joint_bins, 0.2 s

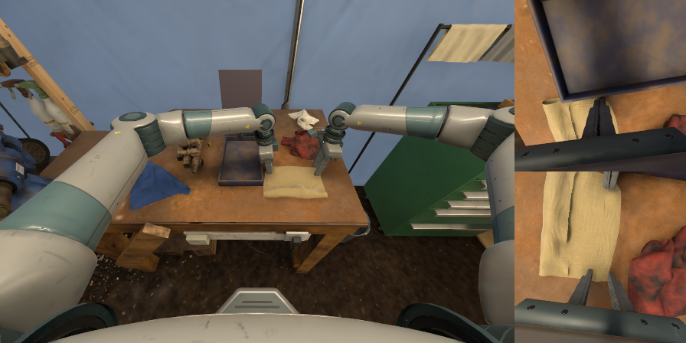R joints 89 43 -106 95 -90 70 -38, 629 -254 62, 0 7 -100, 100 -1 0, 36. L joints 79 12 -92 85 -99 77 -17, 621 -52 63, 1 -14 -99, 100 0 1, 2. Torso joints 773. Base. Head 0 50. Camera 132 -1 642, 64 0 -77, 0 -100 0

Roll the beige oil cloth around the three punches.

128 129 128 131 127 128 130 55 128 128 128 128 128 128 128 0 128 128 128 128 128 128
